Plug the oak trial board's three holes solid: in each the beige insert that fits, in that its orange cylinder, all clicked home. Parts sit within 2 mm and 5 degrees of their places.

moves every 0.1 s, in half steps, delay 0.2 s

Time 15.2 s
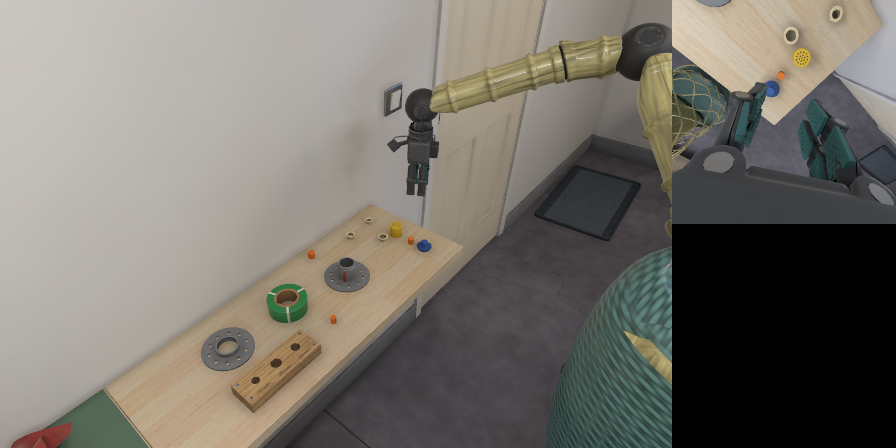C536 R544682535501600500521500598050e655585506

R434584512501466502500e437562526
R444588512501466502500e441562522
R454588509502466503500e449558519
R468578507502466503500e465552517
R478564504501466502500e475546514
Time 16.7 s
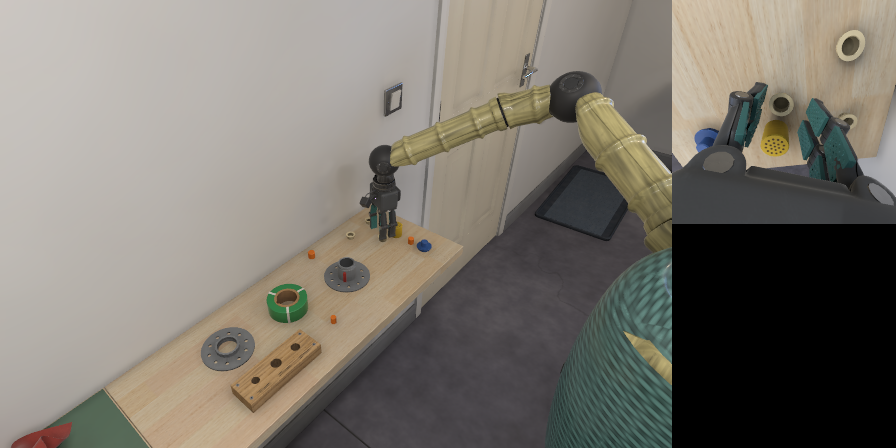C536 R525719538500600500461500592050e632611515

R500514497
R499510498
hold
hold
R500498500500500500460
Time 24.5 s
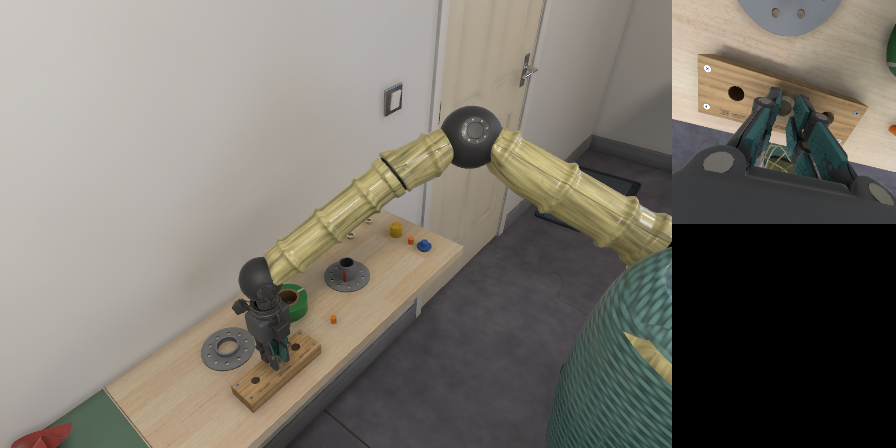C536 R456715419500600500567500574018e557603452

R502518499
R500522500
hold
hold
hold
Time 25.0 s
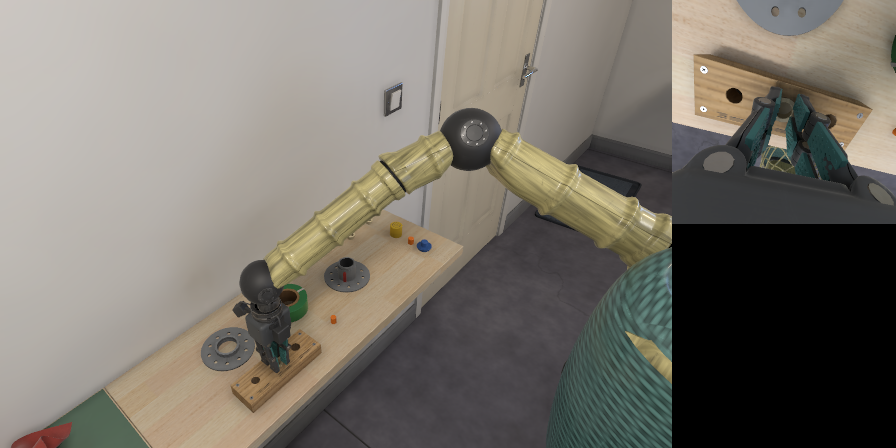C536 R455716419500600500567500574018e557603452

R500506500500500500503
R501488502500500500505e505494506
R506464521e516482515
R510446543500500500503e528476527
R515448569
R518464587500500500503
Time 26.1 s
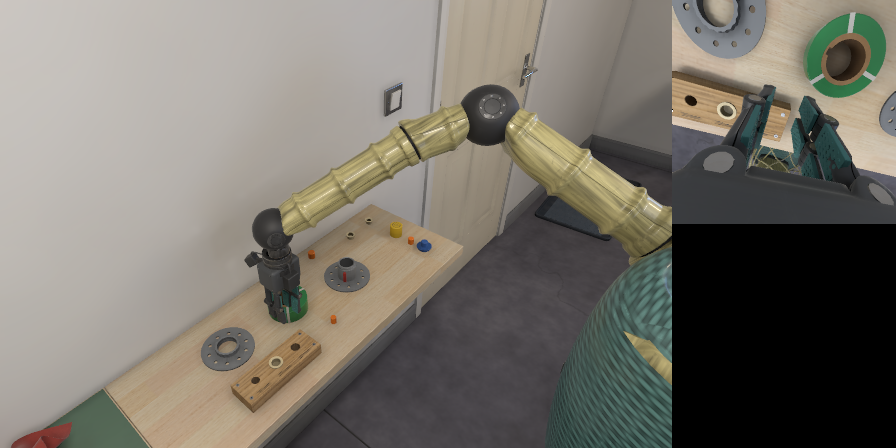C536 R461702446500600499567500574032e569597466

R521496600502500499505e531512541
R521498600e530514540
R521502600e529516538
R519506598e528518537
R521508600e525522536
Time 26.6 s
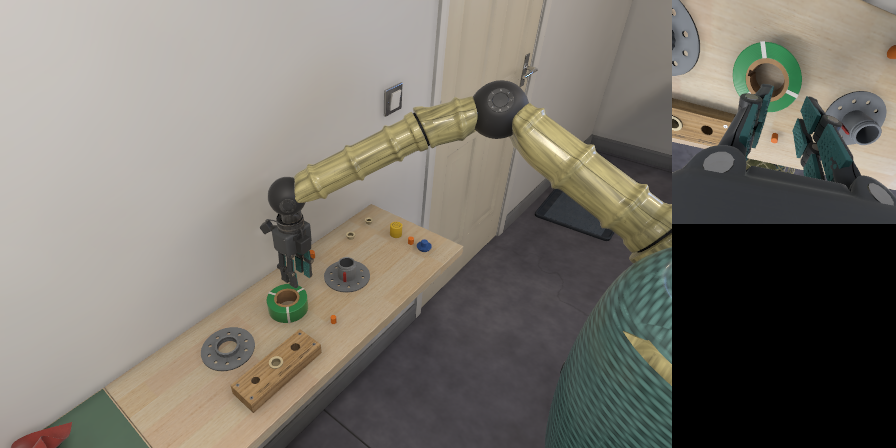C536 R466701474500600500567500574037e578600479

R519512598e525524533
R521516597e521528531
R520520593501500502503e517530529
R518524587e513532528
R514530568e507534522
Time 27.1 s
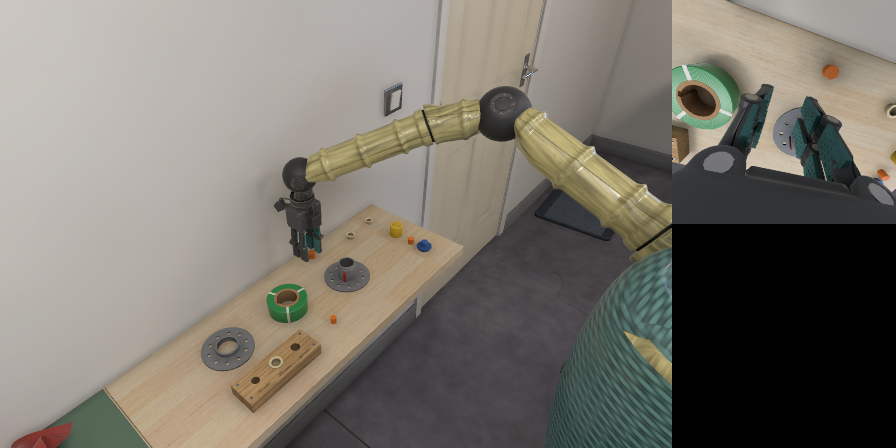C536 R471705504500600499567501574037e585609490

R510532550
R506530528
R502522513
R500512503
R500504500502500499500
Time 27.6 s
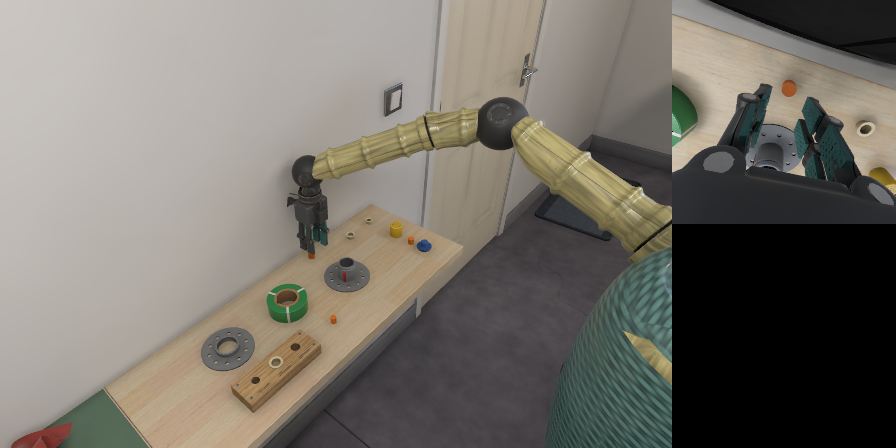C536 R474712516500600499567501574040e586615494

hold
hold
R499514498
R499526498500500500490
R500532500
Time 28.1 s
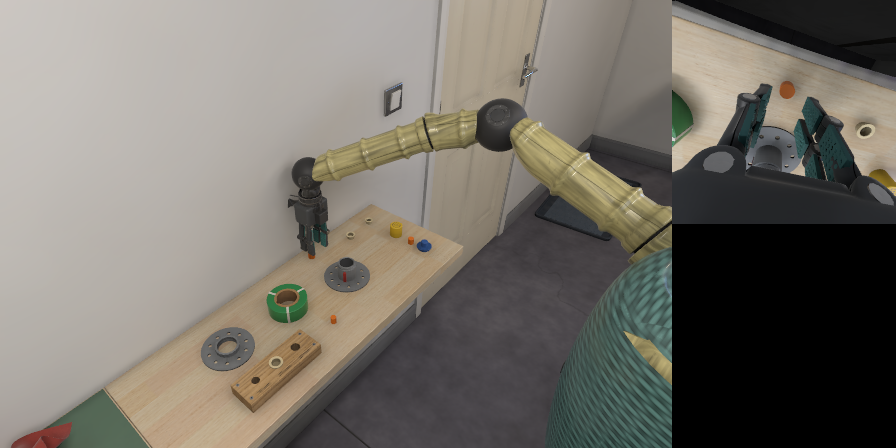C536 R474714516500600500567500574040e585616494

R501526502
R500520500
R499512498
R499506498
hold
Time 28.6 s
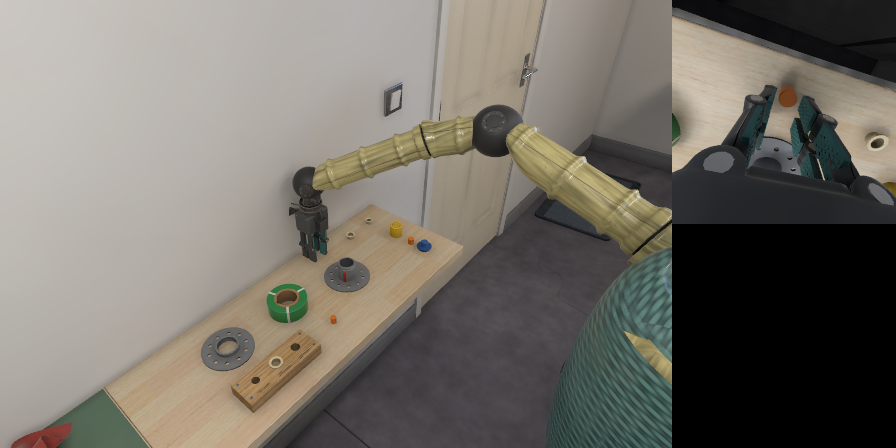C536 R474721516500600500567500574030e584620494

R502500499500500500486
hold
hold
hold
hold
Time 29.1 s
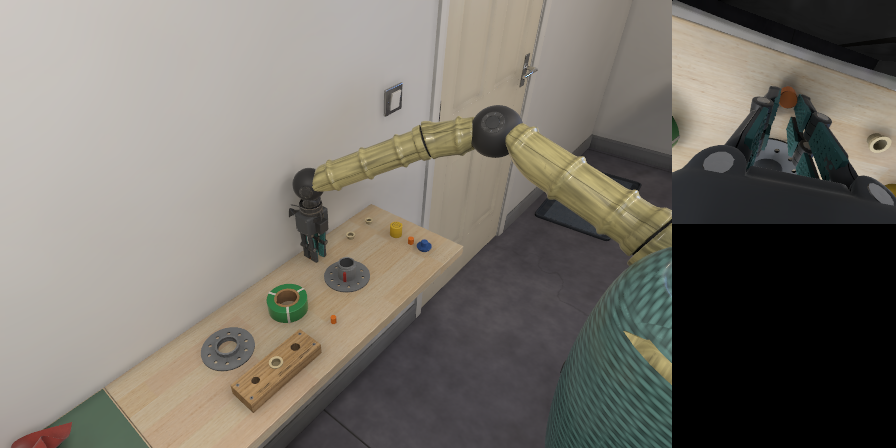C536 R474721516500600500567500574020e584620494

hold
R500496500
R503494498
R508494494
R512498489e512492506
R510502490e513496508
R507504492
R502502496
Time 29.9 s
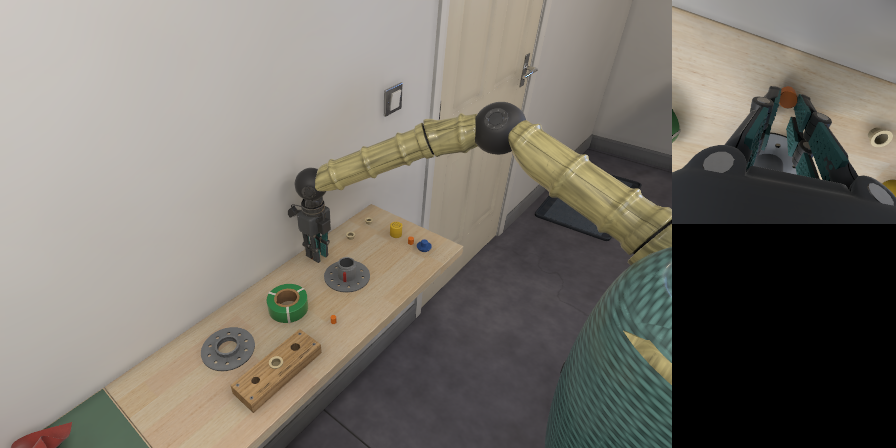C536 R476721515500600500567500574020e586618495

R500502497500500500510
hold
hold
hold
R500498500
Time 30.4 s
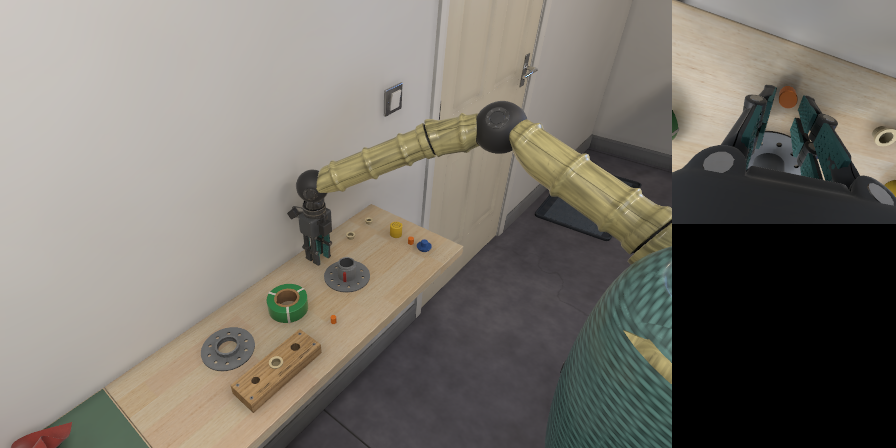C536 R476721514500600500567500574030e586618495

R495498504
R490500510
R487502512
R487500510
R494500505
hold
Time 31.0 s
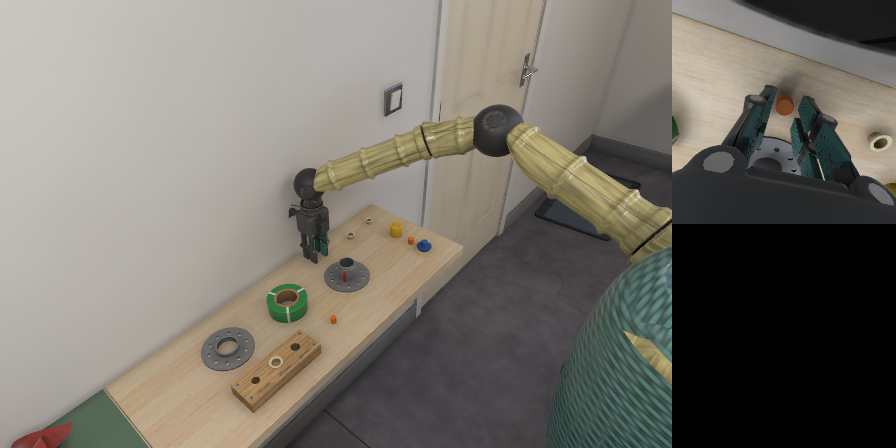C536 R474721516500600500567500574030e584620494

hold
R500498500500500500470
hold
hold
hold
hold
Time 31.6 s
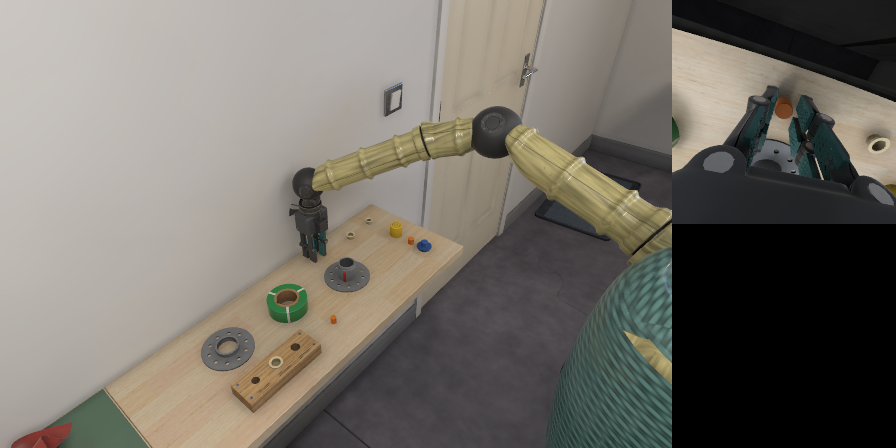C536 R473721517500600500567500574019e584621494

hold
R499484498
R498464494
R495446474
R490440450e502460486
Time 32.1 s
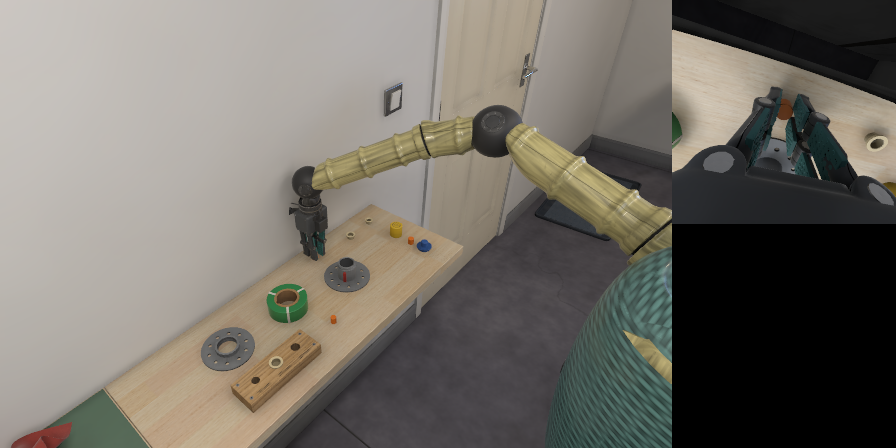C536 R473719517500600500567500574017e584620494

R482444426e496460478
R477456410e487460470
R474468399e479464466
R473474398e478468464
R474482397e474474462
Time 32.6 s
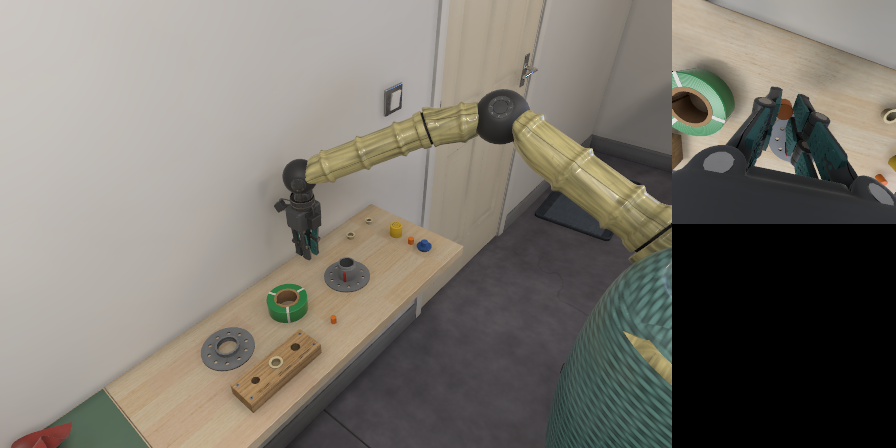C536 R469705499500600500567500574017e583609489

R474484397e473476461
R474488397e471480459
R473492395e470484457
R473496395e466488455
R473500395e465492454
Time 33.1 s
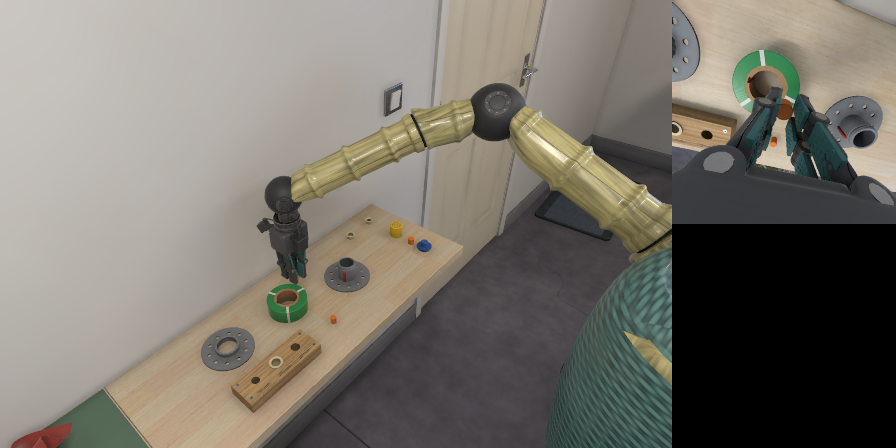C536 R462701467500600500567500574017e574601475

R476502395e467492453
R474504397e465496451
R474508399e463502451
R475516404e464506452
R480520420
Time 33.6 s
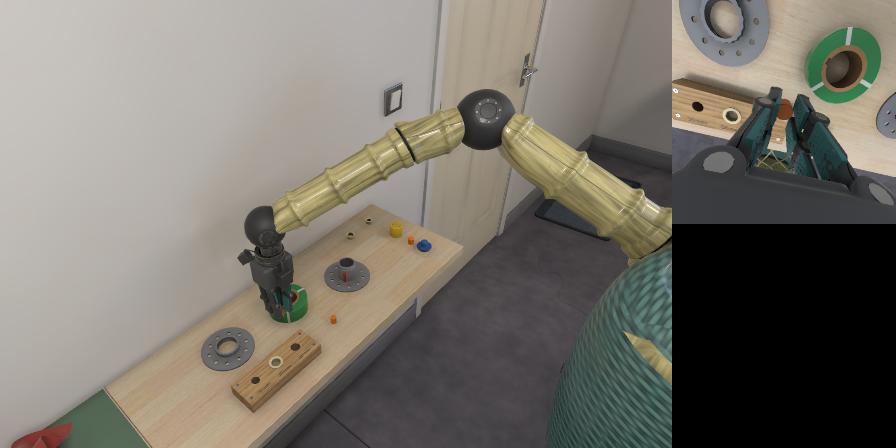C536 R456701441500600500567499574017e566599464

R486522438
R493522460
R496520478
R497512492
hold
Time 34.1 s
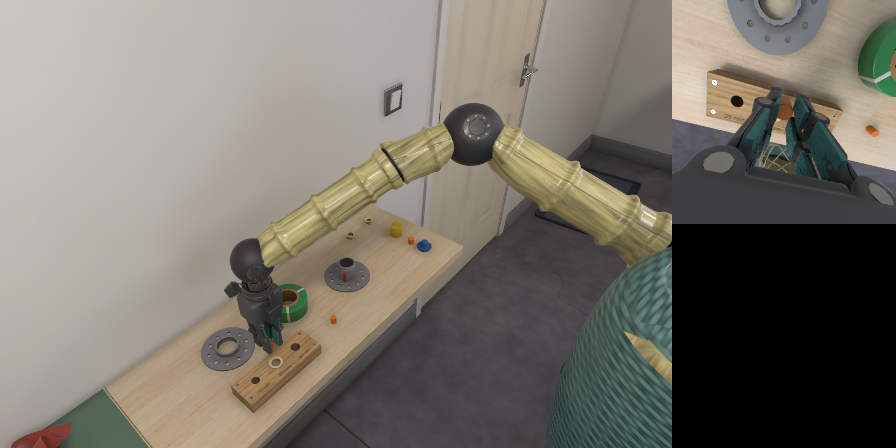C536 R452707423500600500567499574017e558601453

hold
hold
R508502491502500503500
R515506484504500505500
R518508481504500505500e508484497
R517510482504500505500
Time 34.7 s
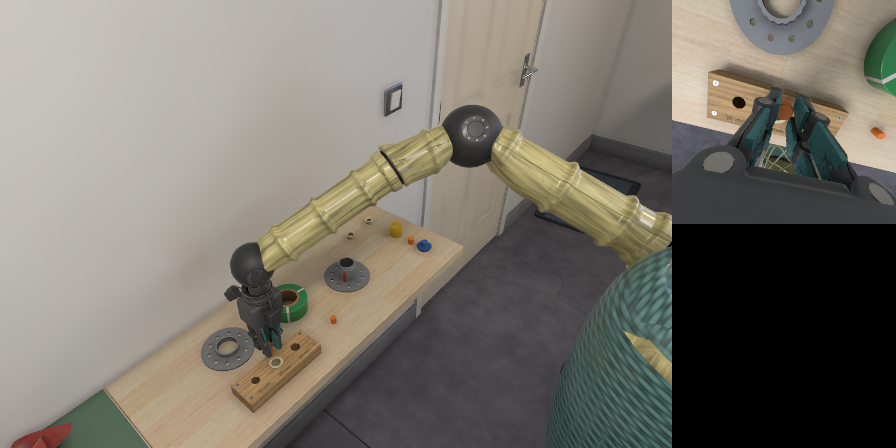C536 R452709422499600501567500574017e558601453

R510512487
R506510491501500502500
R502510496
R500508500
R500508500
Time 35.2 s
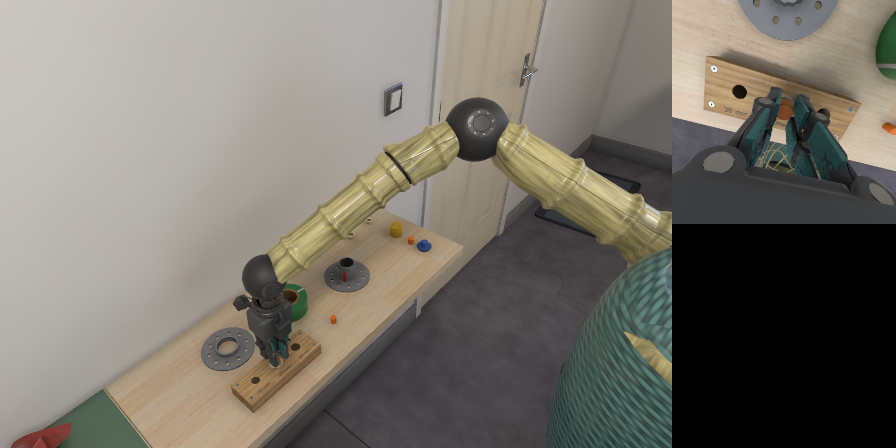C536 R456712418495600504567500574017e559597451

R502510499
R502512499
R500514500
R500510500
hold
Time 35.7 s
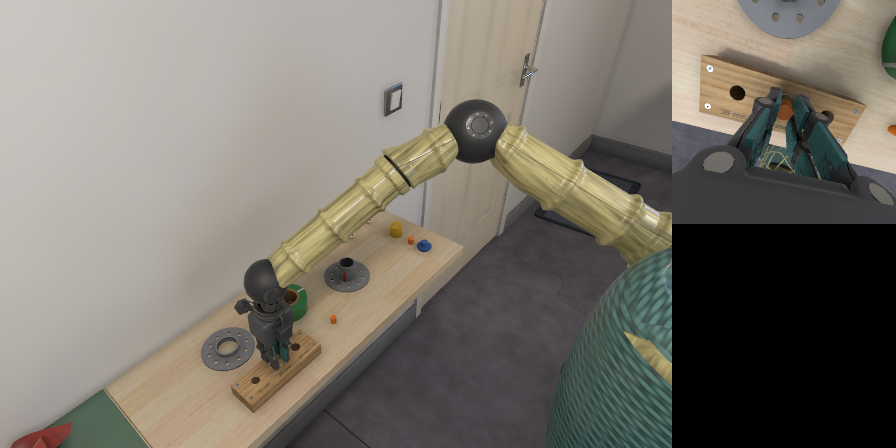C536 R456714418495600504567500574017e558598451

hold
hold
R500506500
R500512500
R500518500
R500524500
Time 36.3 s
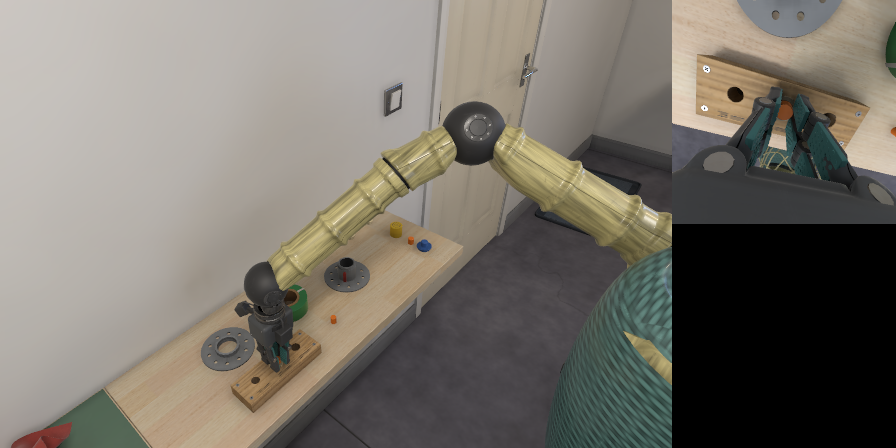C536 R456715418496600504567500574017e558599451

R500524500502500499500
hold
hold
R501510502e502508509
R501496502
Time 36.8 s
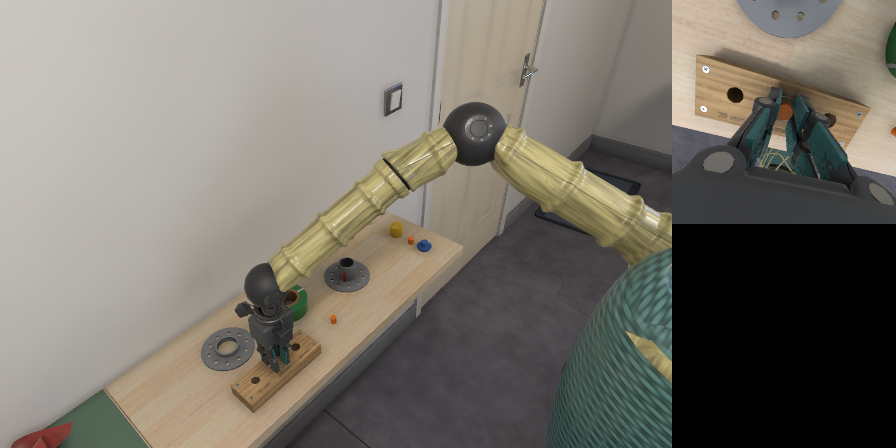C536 R456716418495600504567500574017e557599450

R501494502
hold
hold
R502496499500500500512
R502498499
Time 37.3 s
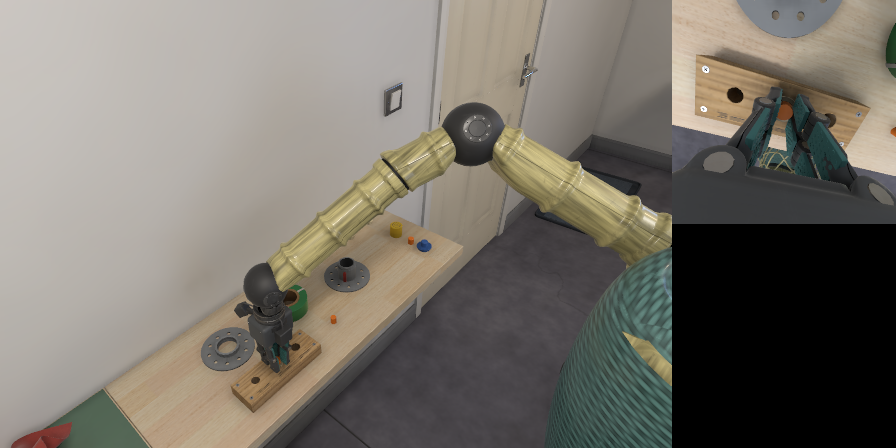C536 R456716418496600504567500574017e558599451

hold
R500500500
hold
hold
hold
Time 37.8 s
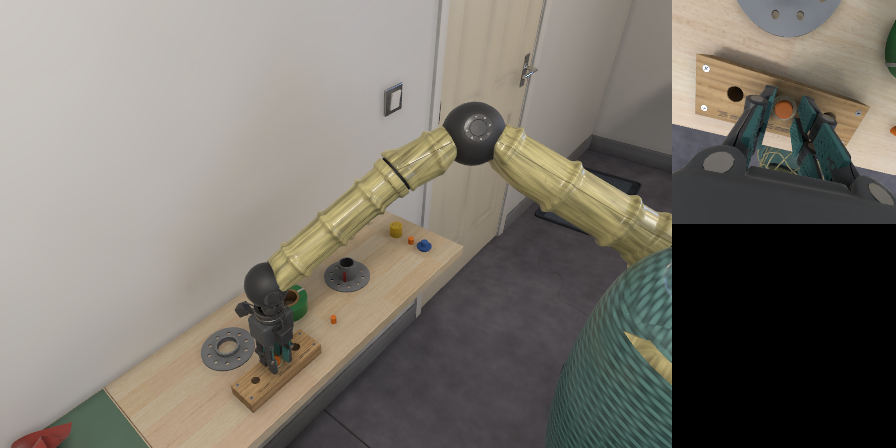C536 R456715418496600504567500574029e558599450

hold
R501482502
R502464506500500500504
R511450527499500498500
R522448551499500498506e537476539
R530452575e548476554
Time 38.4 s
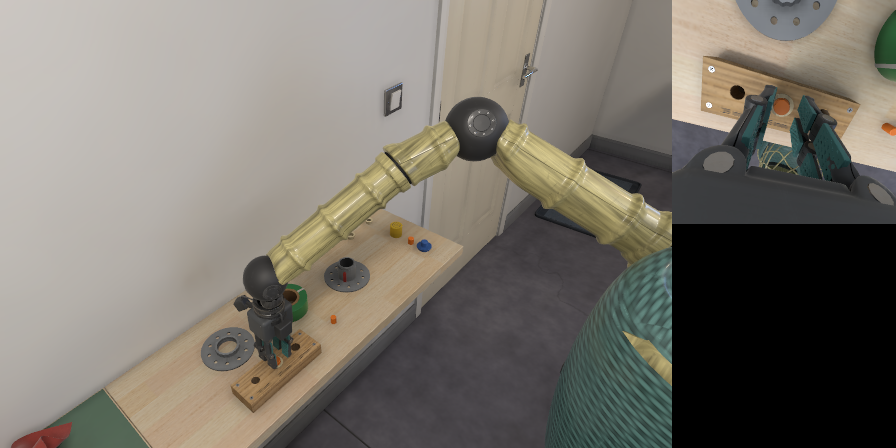C536 R456710419496600504567500574033e559597451

R536462591499500498500
R538472597
R537482598499500498504e550494560
R538486599e550500560
R540490603499500498500e550500555
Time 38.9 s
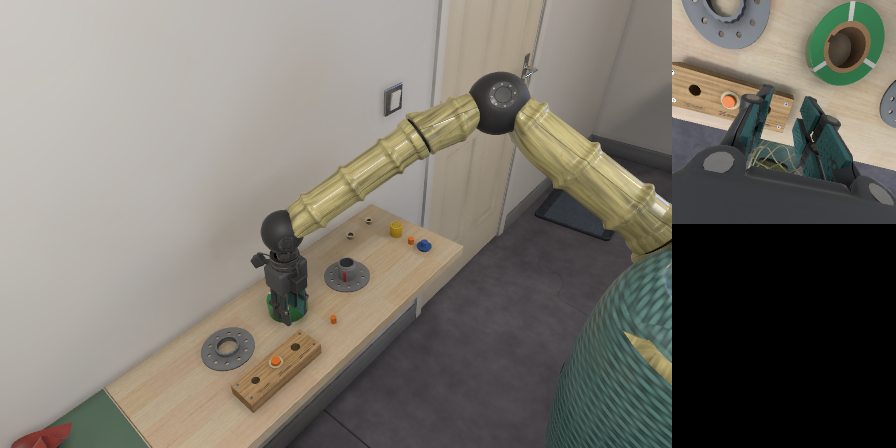C536 R465700442496600503567500574038e571590464

R539492601e549502551
R538494599499500498504e547506549
R539496601e546508548
R539498604e545510546
R539500601e543512543
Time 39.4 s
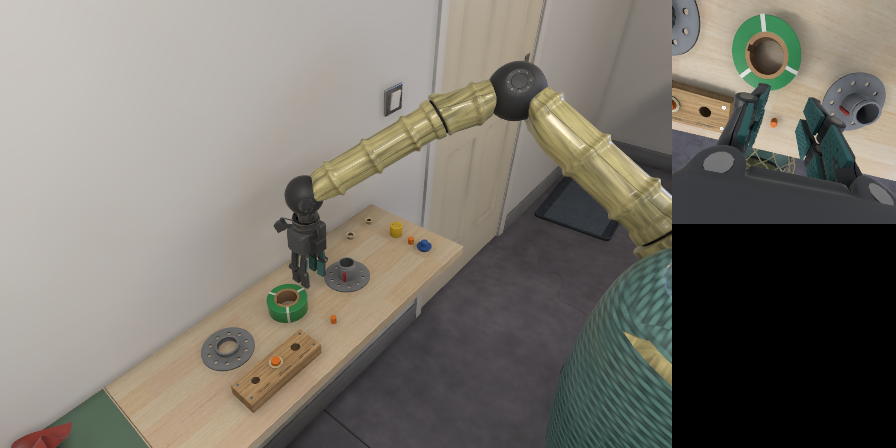C536 R476697473497600502567501574043e588592482

R539502598500502497504e540516540
R538506599e539518538
R537510602e536520538
R539512601500500500500e535522536
R539514598e534526535
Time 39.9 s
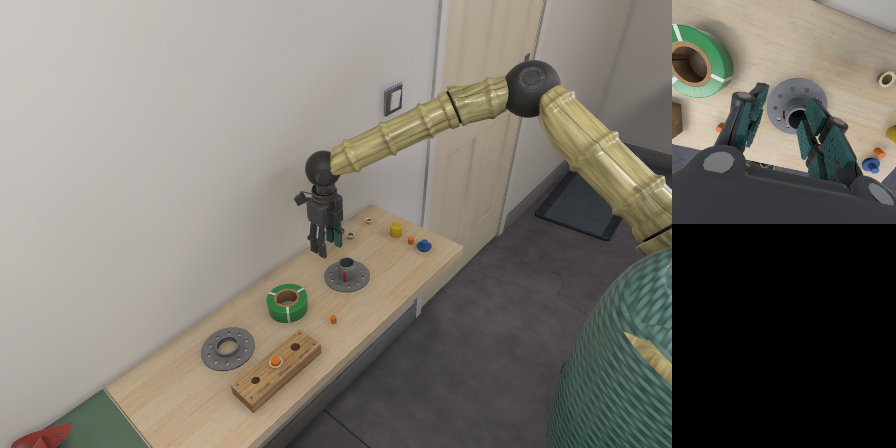C536 R485698499498600502568500574047e597595492

R537518598499500498500e530530533
R537524598e526534531
R536532593e522536529
R534536585502500499500e517538525
R526538568e510534520
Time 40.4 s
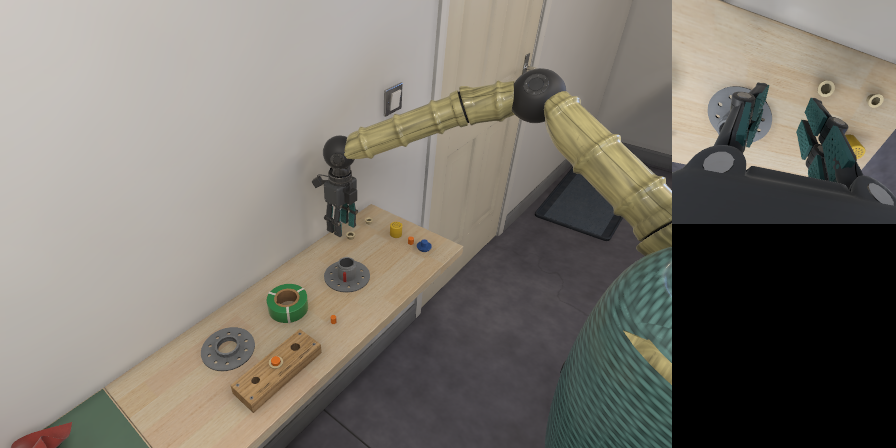C536 R495704526499600500568501574047e606603502

R519542548e505532516
R509536526
R504528512499500498500
R501514502
hold
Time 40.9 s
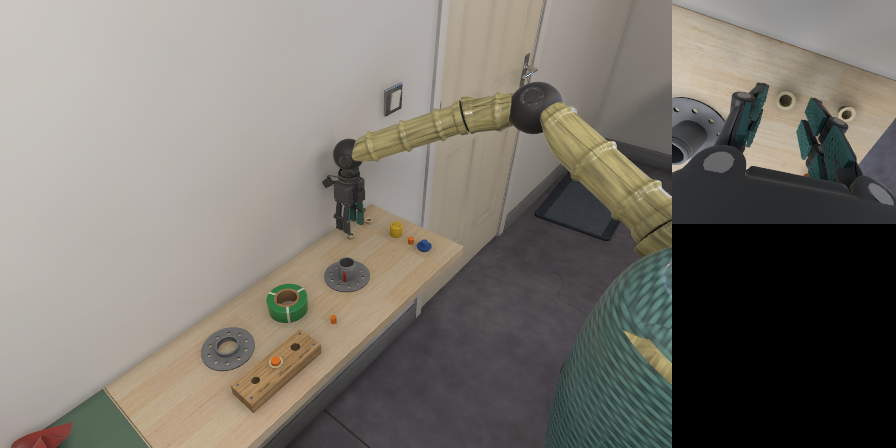C536 R500714541500600500568500574047e608612507

hold
R500498500
R500502500
R500514500
R500526500500500500491
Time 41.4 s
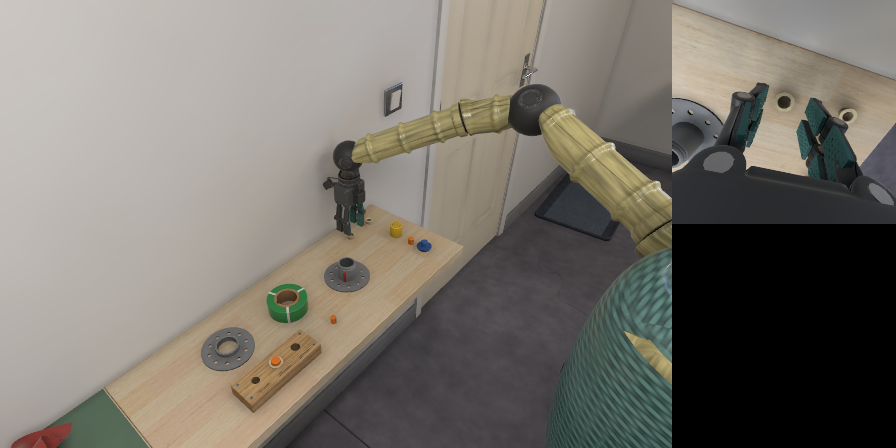C536 R500715541500600499568500574047e607614507

R499530498
R499526498
R502518499
R502512499
R500506500
